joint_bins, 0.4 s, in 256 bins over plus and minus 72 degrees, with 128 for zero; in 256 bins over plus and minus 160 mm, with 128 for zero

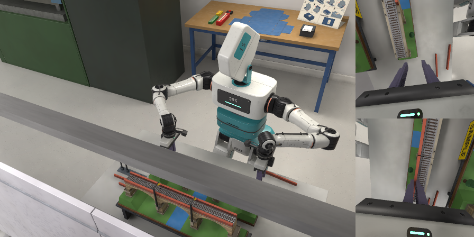R joints 95 28 -84 80 -86 98 -47, 526 -139 192, -1 2 -100, 99 17 0, 7. L joints 104 64 -88 108 101 -102 -36, 420 320 223, 0 0 -100, -99 -17 0, 48. Torso joints 353. Base. Camera 1363 680 1444, -57 -51 -64, -62 78 -8

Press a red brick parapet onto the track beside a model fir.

127 128 127 129 127 127 128 0 128 128 128 128 128 128 128 95 128 128 128 128
